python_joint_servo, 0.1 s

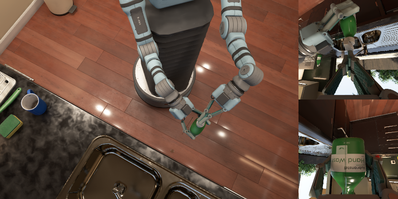R joints 34 -6 83 23 -65 -29, 625 -78 113, 74 44 -51, -50 86 0, 75. L joints 72 -15 41 36 -80 -49, 615 -84 243, 31 -73 -61, 92 39 1, 0. Torso joints 401. Camera 778 -322 1141, -31 8 -95, 28 96 -1
right.servo_j([0.601, -0.096, 1.450, 0.401, -1.126, -0.502])
right.gripper.move(0.075)
left.servo_j([1.265, -0.265, 0.722, 0.627, -1.398, -0.861])
left.gripper.move(0.000)
torso.move(0.401)

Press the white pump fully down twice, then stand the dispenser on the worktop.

right.servo_j([0.603, -0.099, 1.470, 0.395, -1.138, -0.495])
right.gripper.move(0.066)
left.servo_j([1.242, -0.266, 0.726, 0.619, -1.394, -0.868])
